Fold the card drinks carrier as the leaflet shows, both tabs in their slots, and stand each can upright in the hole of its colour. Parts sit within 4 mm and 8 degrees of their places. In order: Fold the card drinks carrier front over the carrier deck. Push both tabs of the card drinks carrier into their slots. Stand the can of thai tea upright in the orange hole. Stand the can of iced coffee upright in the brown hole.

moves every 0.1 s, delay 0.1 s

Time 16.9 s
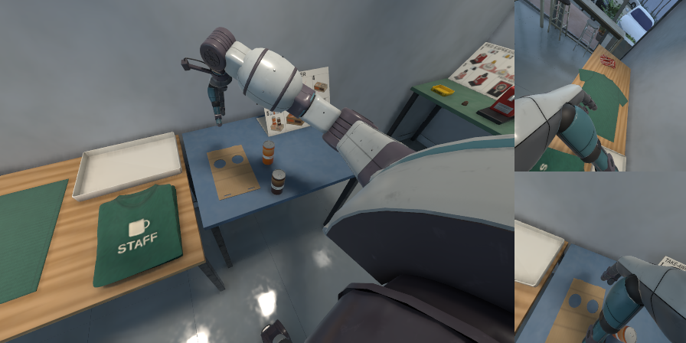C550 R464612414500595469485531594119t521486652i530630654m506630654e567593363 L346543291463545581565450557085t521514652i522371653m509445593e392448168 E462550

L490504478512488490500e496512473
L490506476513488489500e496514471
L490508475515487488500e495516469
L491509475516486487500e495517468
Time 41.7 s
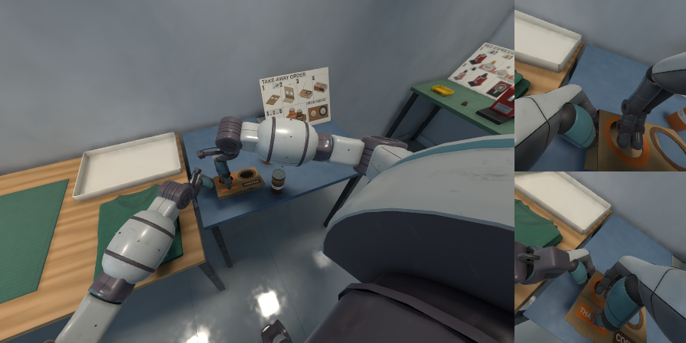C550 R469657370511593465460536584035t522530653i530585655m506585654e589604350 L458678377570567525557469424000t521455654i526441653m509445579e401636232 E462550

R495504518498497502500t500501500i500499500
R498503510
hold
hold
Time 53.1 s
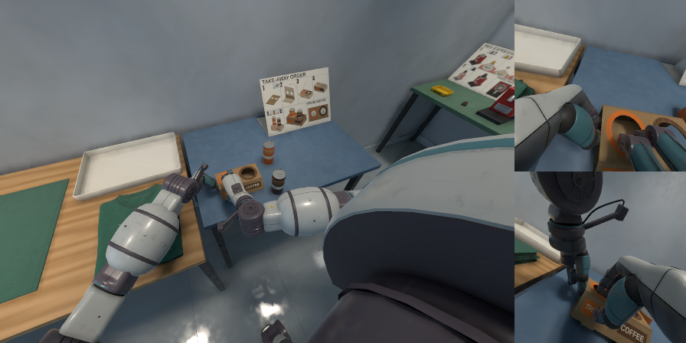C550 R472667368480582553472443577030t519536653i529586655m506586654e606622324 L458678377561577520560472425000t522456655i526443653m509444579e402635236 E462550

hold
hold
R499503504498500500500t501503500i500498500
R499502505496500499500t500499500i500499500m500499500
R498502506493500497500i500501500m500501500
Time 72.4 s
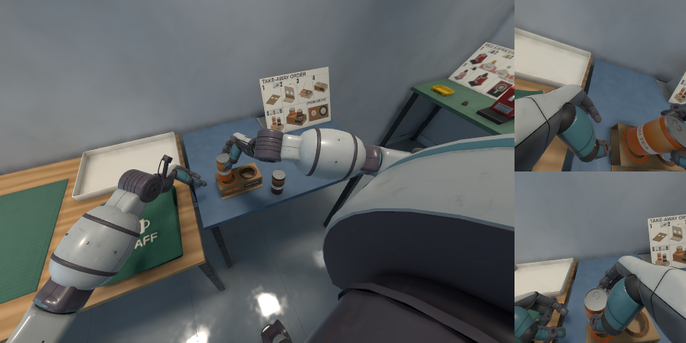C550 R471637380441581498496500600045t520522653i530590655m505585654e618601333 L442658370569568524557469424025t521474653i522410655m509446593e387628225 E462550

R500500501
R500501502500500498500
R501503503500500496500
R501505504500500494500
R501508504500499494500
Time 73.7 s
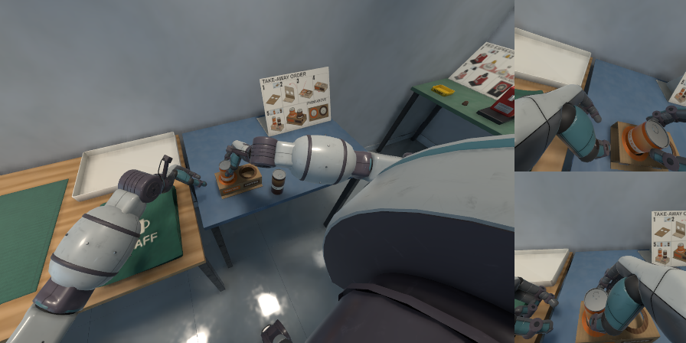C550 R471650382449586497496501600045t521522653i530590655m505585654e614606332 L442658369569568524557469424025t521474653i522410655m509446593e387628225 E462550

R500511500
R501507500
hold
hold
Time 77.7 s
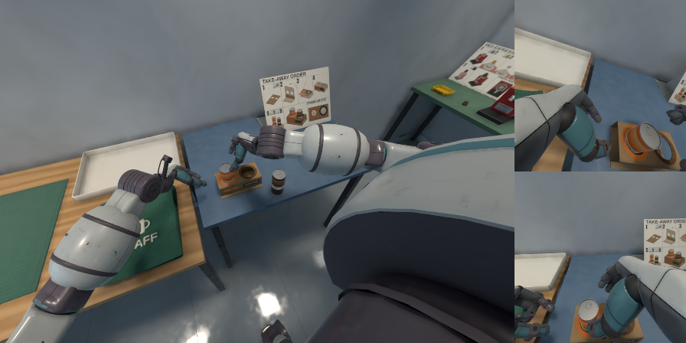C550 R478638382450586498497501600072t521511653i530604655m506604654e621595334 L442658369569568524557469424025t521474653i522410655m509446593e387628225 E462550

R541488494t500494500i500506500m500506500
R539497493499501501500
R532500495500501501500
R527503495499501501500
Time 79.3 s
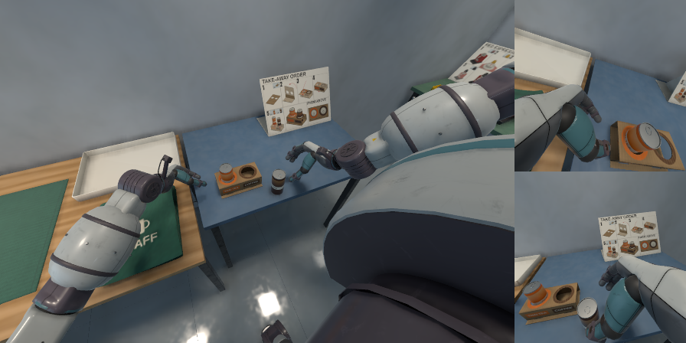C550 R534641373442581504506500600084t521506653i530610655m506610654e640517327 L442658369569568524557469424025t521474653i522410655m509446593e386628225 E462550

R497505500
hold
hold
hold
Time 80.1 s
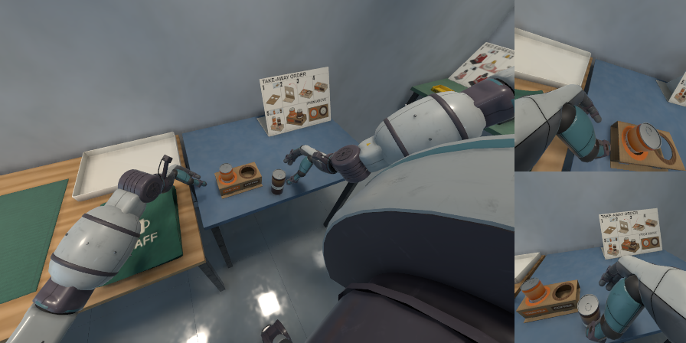C550 R532645374442582504506500600084t521506653i530610655m506610654e640522328 L442658369569568524557469424025t521474653i522410655m509446593e387628225 E462550

R487518504t500507500i500495500m500495500
R487519503
R487518502t500506500i500495500m500495500
R488516500i500495500m500495500
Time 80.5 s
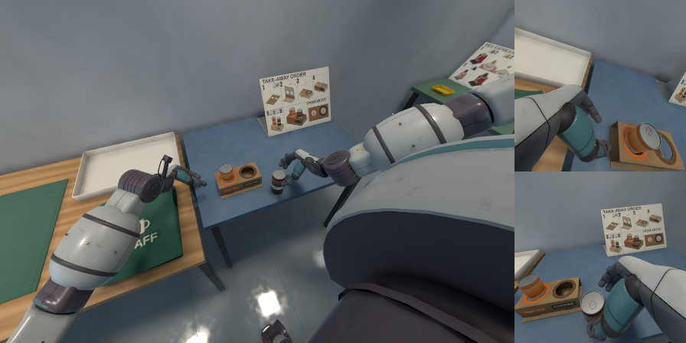C550 R528652375442582504506500600075t521511653i530606655m506606654e639532331 L442658369569568524557469424025t521474653i522410655m509446593e387628225 E462550

R492512500t500504500i500498500m500499500
R495507500500501500500t500500501i500499500m500499500
R498503500t500502500i500498500m500499500
R499501500t500507500i500495500m500497500
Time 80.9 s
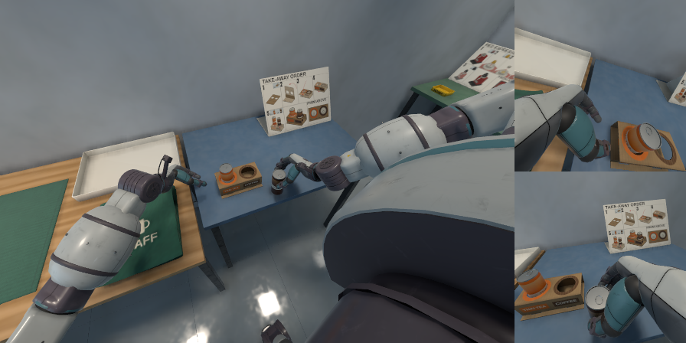C550 R524658375442582504507500600067t521515653i530602655m506603654e639541333 L442658369569568524557469424025t521474653i522410655m509446593e387628225 E462550

Rt500500499i500499500m499500500
Rt500504500i500497500m500498500
Rt501509499i500494499m500496499
Rt501517498i500489499m500493499
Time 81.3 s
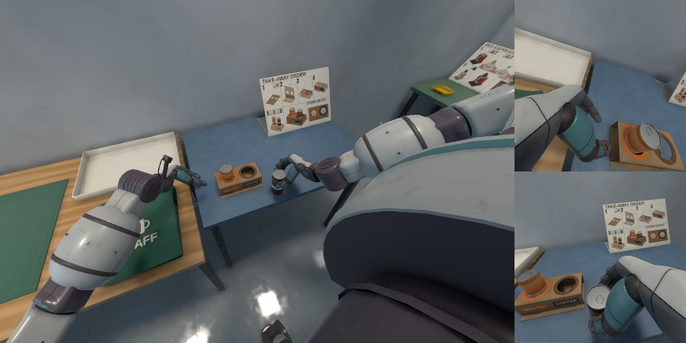C550 R524658375443582504507500600063t521517653i530600655m506602654e639541333 L442658369569568524557469424025t521474653i522410655m509446593e387628225 E462550

hold
Rt500513498i500491499m500493500
Ri500489499m500494500
Rt501512499
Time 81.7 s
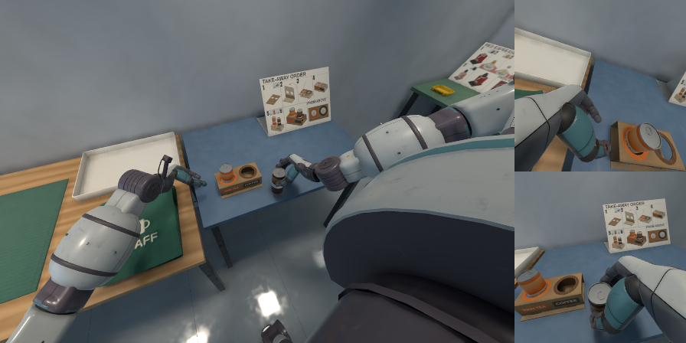C550 R524658375443582504507500600048t522526652i530594654m506595654e639541333 L442658369569568524557469424025t521474653i522410655m509446593e387628225 E462550

Rt501514498i500489498m500495499
hold
Rt502515497
hold
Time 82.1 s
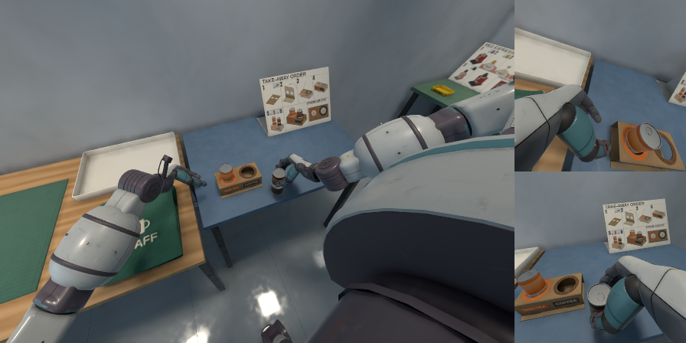C550 R524658375443582504507500600048t522525653i530592654m506593654e639541333 L442658369569568524557469424025t521474653i522410655m509446593e387628225 E462550

R500498501
R499494501
R497486501
R495477502
R491469504
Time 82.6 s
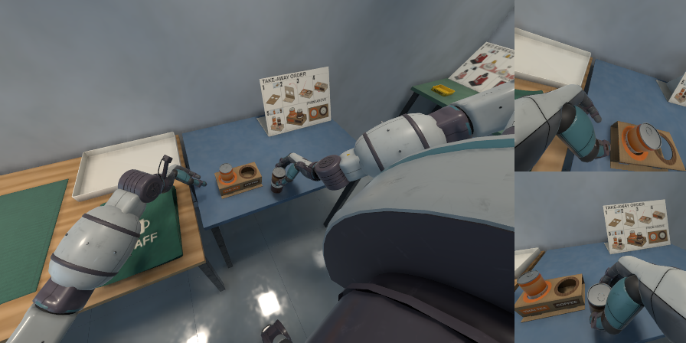C550 R523656375443582504507500600047t522525653i530592654m506593654e639539333 L442658369569568524557469424025t521474653i522410655m509446593e387628225 E462550

R484465507500501500500
R475465511
R467469515500502501500
R462474517500502501500
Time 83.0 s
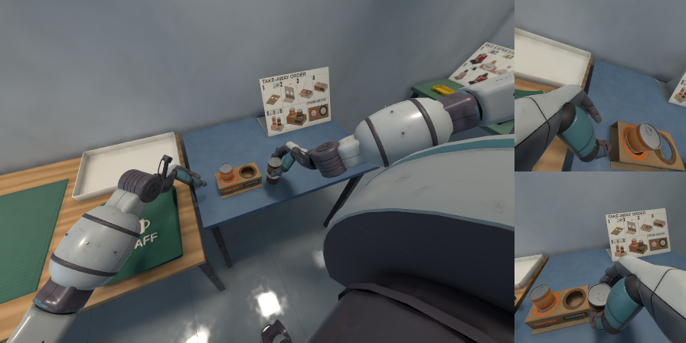C550 R517643379443582505508500600047t522525653i530592654m506593654e639535333 L442658370569568524557469424025t521474653i522410655m509446593e387628225 E462550

R461478518500503501500
R463485517501503501500
R467494515
R474504511
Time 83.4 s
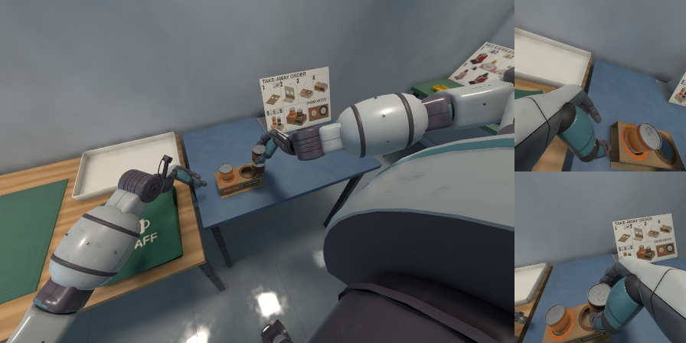C550 R502634385442581506512501599047t522525653i530592654m506593654e635549336 L442658369569568524557469424025t521474653i522410655m509446593e387628225 E462550

R481510508
R488511505
R493508503
R497504501
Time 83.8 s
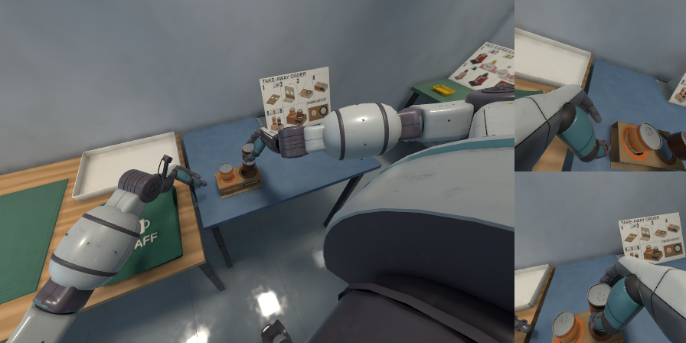C550 R493637389442581507512501599047t522525653i530592654m506593654e630564339 L442658369569568524557469424025t521474653i522410655m509446593e387628225 E462550

R499502500500501500500
hold
hold
hold
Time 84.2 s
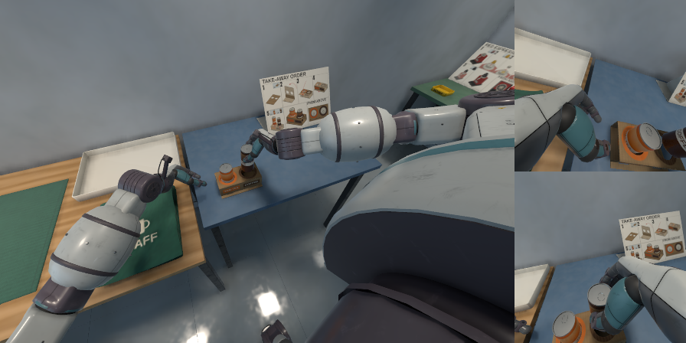C550 R492638390442581507513501599047t522525653i530592654m506593654e629565340 L442658369569568524557469424025t521474653i522410655m509446593e387628225 E462550

hold
R500501499
R499504499501500499500
R498507498502500498500
R498510498
R498511498501500499500
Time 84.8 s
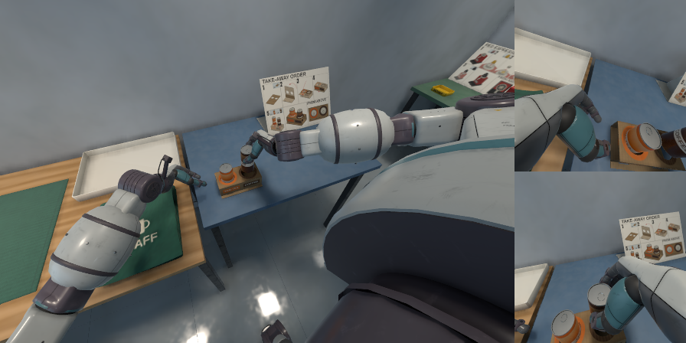C550 R492640389443582508513499599047t522525653i530592654m506593654e629567340 L442658369569568524557469424025t521474653i522410655m509446593e387628225 E462550

R500512499
R500513500
R500516500t503515498i499490499
R500521500
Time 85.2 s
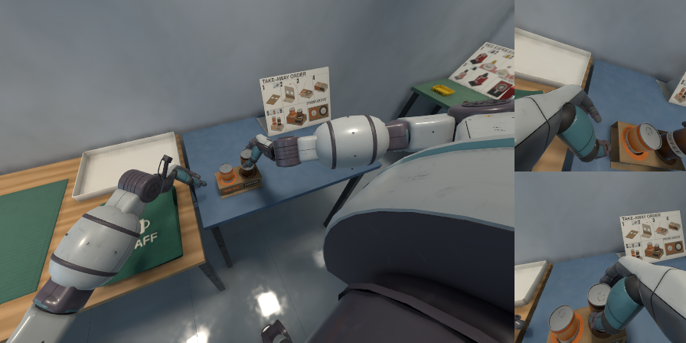C550 R491645389444582509513498599047t522525653i530592654m506593654e628571339 L442658369569568524557469424025t521474653i522410655m509446593e387628225 E462550

R500523500
R500521500
R500517500
R500511500
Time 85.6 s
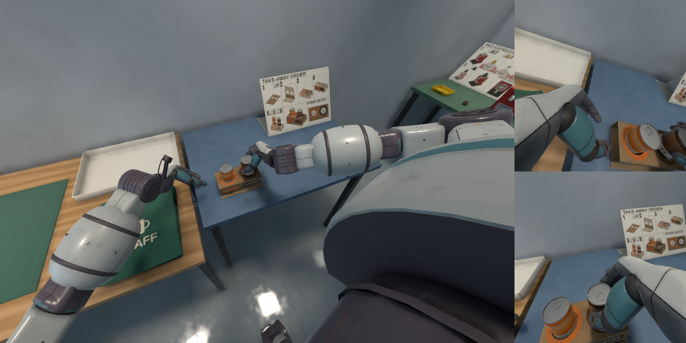C550 R491654389444582509513498599047t523525653i529593655m505593654e626577339 L442658369569568524557469424025t521474653i522410655m509446593e387628225 E462550

R500505500
hold
hold
hold
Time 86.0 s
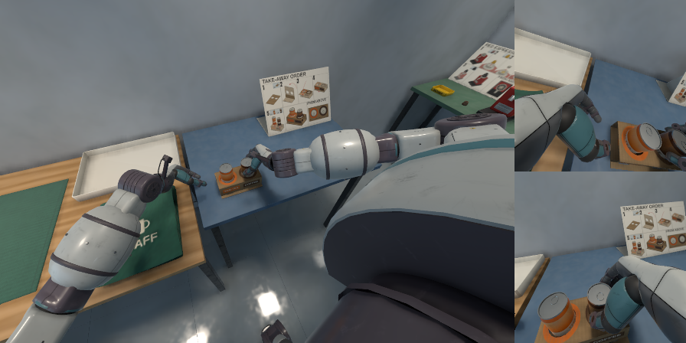C550 R491657389444582509513498599047t523525653i529593655m505593654e626579338 L442658369569568524557469424025t521474653i522410655m509446593e387628225 E462550

R500501499
R500503499
R501504500t500515497
R500499500
hold
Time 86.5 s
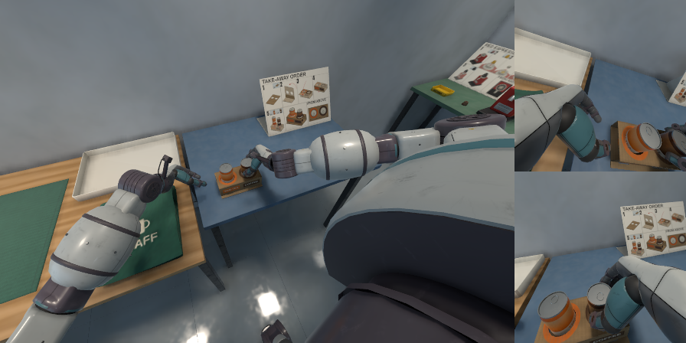C550 R491658389444582509513498599047t523525653i529593655m506593654e626579338 L442658370569568524557469424025t521474653i522410655m509446593e387628225 E462550

hold
hold
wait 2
Rt501508499i500494499m500498500
Rt500501500i500499500m500499500
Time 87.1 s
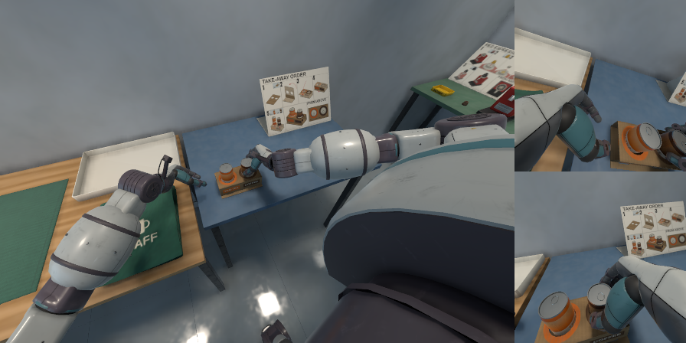C550 R491657389444582509513498599049t522524653i529593655m505594654e626579338 L442658369569568524557469424025t521474653i522410655m509446593e387628225 E462550

Rt500499500i500501500m500501500
hold
Rt500500499i500501500m500502500
Rt500499500i500501500
Rt500496500i500505500m500504500
Rt500490500i500508500m500508500
Rt500490500i500509500m500509500
hold
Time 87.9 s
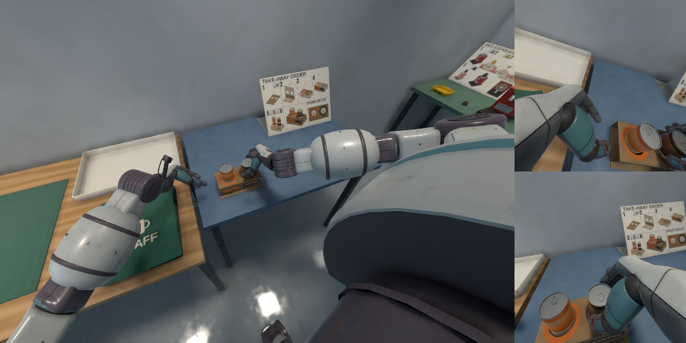C550 R491657389444582509513498599059t522519653i529599655m505599654e626579338 L442658369569568524557469424025t521474653i522410655m509446593e387628225 E462550

Rm501502500
hold
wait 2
R502497500
R504492500
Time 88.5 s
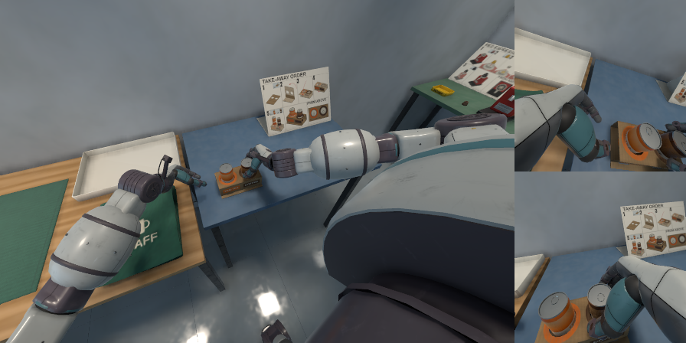C550 R491657389444582509513498599072t522512653i530604655m506604654e626579338 L442658369569568524557469424025t521474653i522410655m509446593e387628225 E462550

R507484499
R510477498
R512469498
R514463498
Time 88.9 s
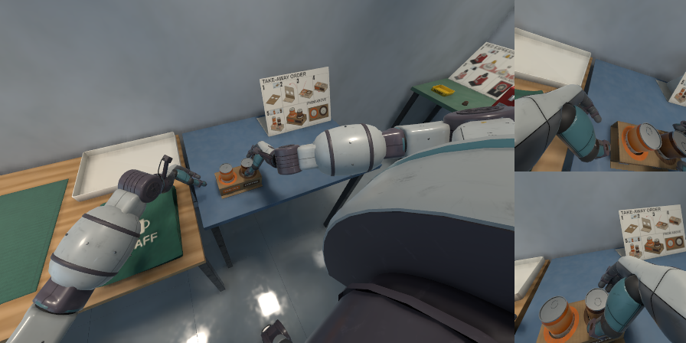C550 R494651389444582509513498599072t522512653i530604655m506604654e628573338 L442658369569568524557469424025t521474653i522410655m509446593e387628225 E462550

R515458498
R515456498
R514459498
R513464498
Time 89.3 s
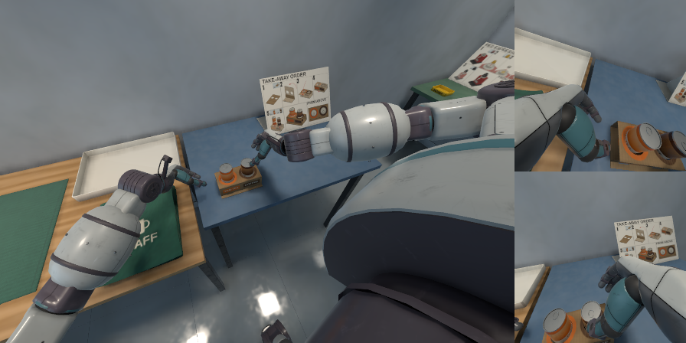C550 R500635388444582510513498599072t522512653i530604655m506604654e634555337 L442658369569568524557469424025t521474653i522410655m509446593e387628225 E462550

R511474499
R508484499
R504493500
hold
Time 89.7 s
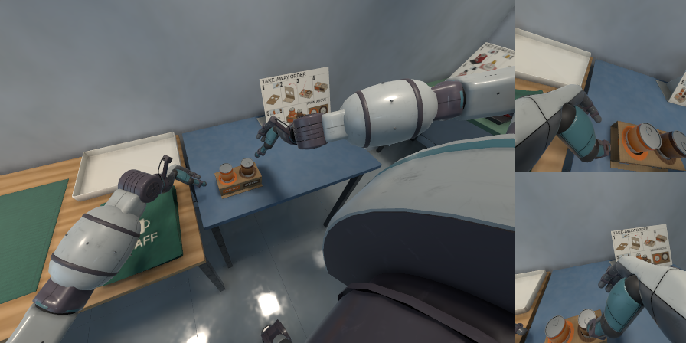C550 R504624387444582509513498599072t522512653i530604655m506604654e637541335 L442658370569568524557469424025t521474653i522410655m509446593e387628225 E462550

hold
hold
hold
hold
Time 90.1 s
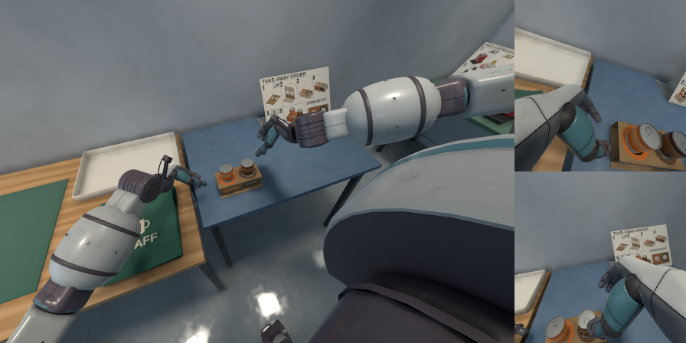C550 R504623387444582509513498599072t522512653i530604655m506604654e637540335 L442658369569568524557469424025t521474653i522410655m509446593e387628225 E462550

hold
hold
hold
hold
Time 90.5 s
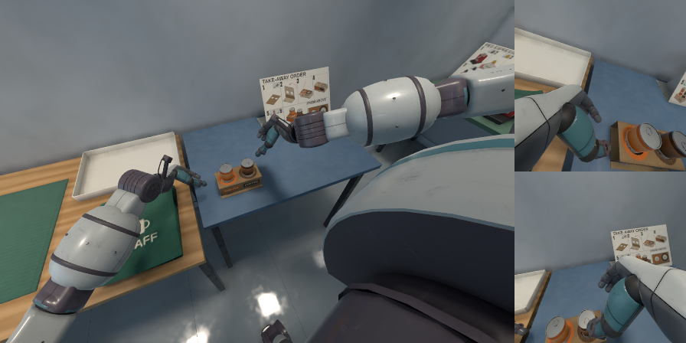C550 R504623387444582509513498599072t522512653i530604655m506604654e637540335 L442658369569568524557469424025t521474653i522410655m509446593e387628225 E462550

hold
hold
hold
hold
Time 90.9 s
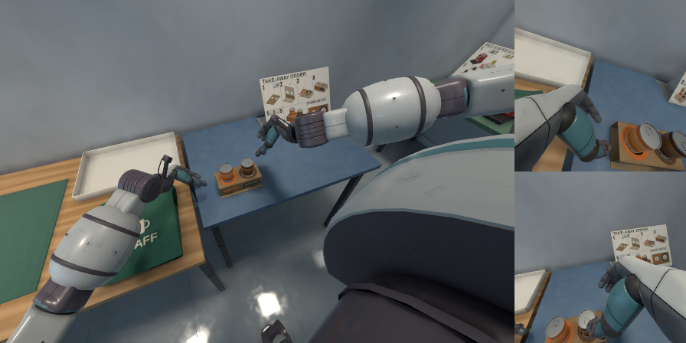C550 R504623387444582509513498599072t522512653i530604655m506604654e637540335 L442658369569568524557469424025t521474653i522410655m509446593e387628225 E462550

done
